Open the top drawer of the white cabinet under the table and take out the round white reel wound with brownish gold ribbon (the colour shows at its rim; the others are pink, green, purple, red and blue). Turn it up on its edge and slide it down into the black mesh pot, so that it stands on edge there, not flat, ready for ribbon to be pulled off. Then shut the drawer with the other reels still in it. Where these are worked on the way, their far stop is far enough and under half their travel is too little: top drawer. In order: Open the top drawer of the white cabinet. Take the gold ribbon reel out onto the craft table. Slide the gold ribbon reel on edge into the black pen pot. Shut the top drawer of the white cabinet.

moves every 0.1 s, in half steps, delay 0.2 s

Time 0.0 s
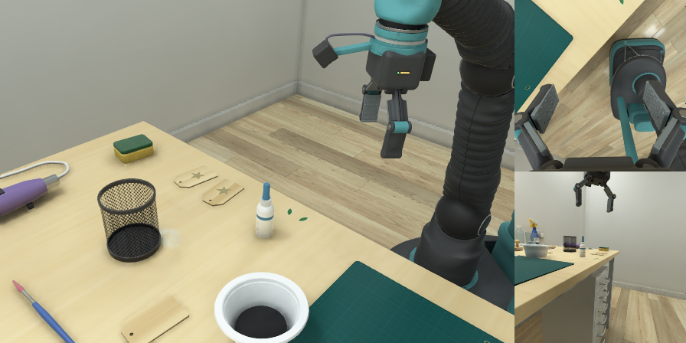C533 R547578385500600500494500600096e610569439

hold
R492520519492502500500
R479550547477508500500
R471568570469510500500
R467574573467510500500
R465576571467512500500
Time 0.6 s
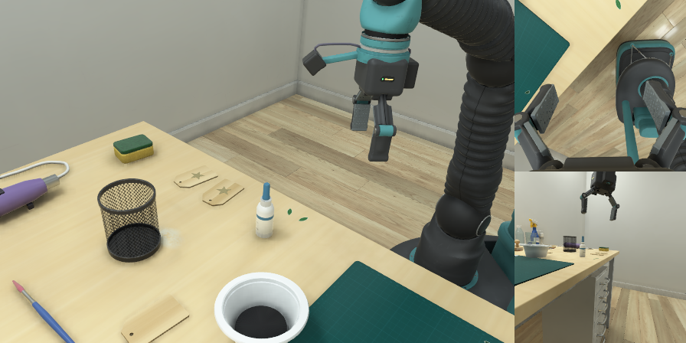C533 R544587393500599487498513599096e619565450

R464576569468512502500
R463574570468512502500
R462574568468512502500
R462576566467512500500
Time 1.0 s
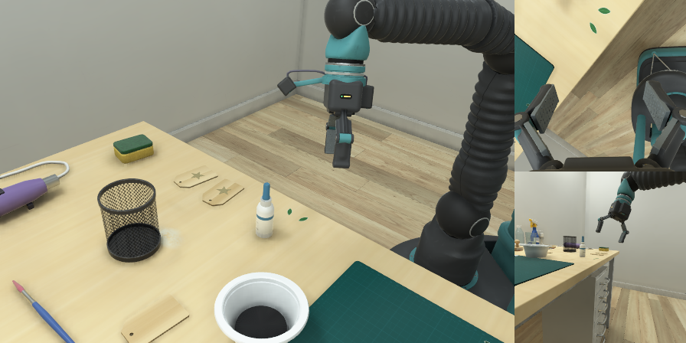C533 R536604408497593463506538592096e629564458

R461576564467510500500
R459576565468512502500
R457576563468512502500
R457576563467512500500
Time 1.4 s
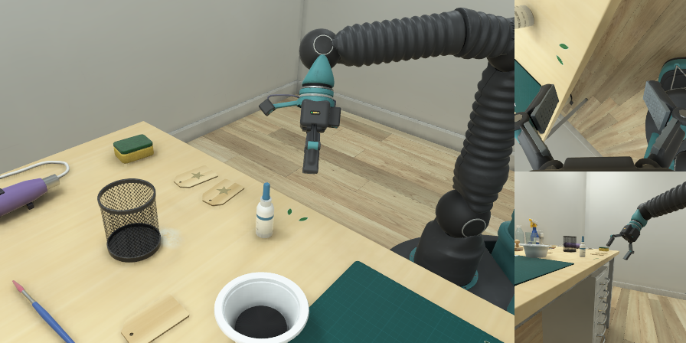C533 R528620422493580441513560579096e628564460

R454576562467512500500
R454576560469512500500
R453576558469510500500
R453576558467512500500
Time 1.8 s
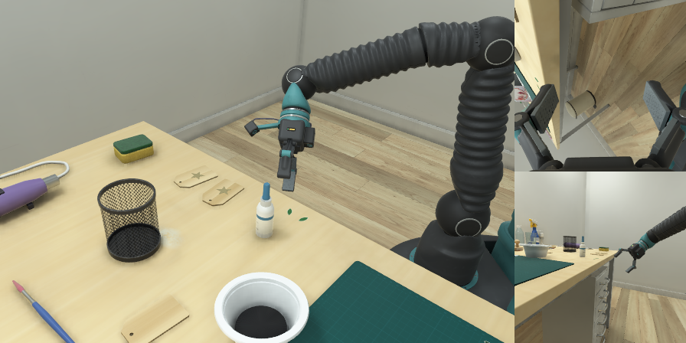C533 R518637436486563423518578560096e615566463

R451578556467512500500
R449576557467512500500
R448576555465512501500
R463556541475510500500
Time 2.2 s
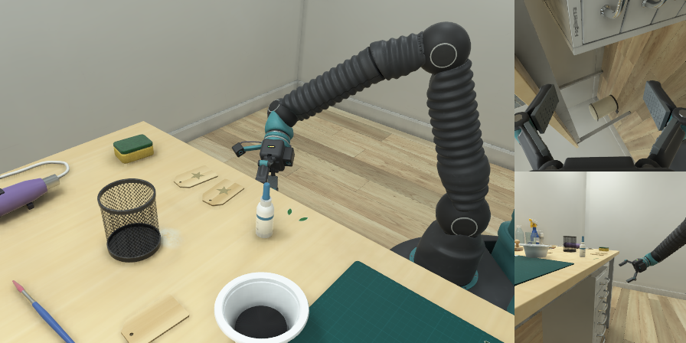C533 R508653449479542411522590537096e594573474

R484526519490504501500
hold
R499500498
hold
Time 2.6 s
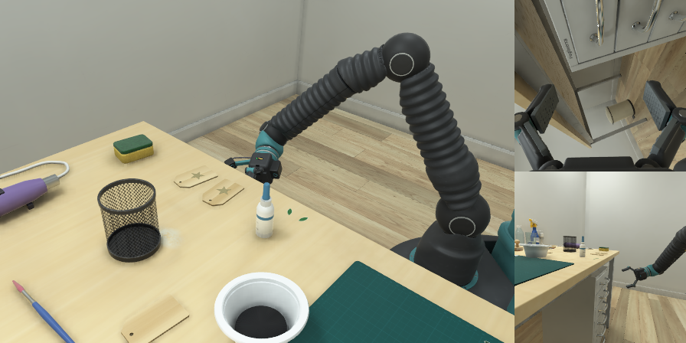C533 R503661454476531408522594526096e584579480

hold
R472514480500500500460
R444528459500500500460
R437532450500500500460
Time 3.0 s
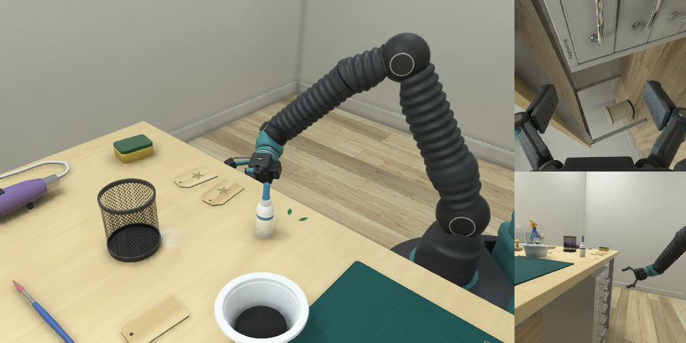C533 R501662453475531408522594526096e582580480

R444528453500502500460
R455526454500502500472
R463524454
R474518455
